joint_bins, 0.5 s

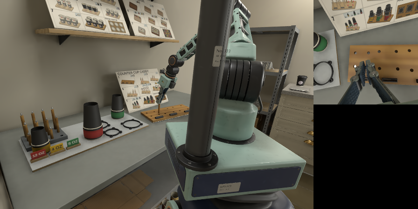R joints 29 52 45 95 -42 29 -7, 648 87 117, 32 25 -91, 63 -78 1, 5. Torso joints 393. Camera -369 276 445, 93 -16 -33, -16 -99 4

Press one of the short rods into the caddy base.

120 137 116 127 122 117 131 0 128
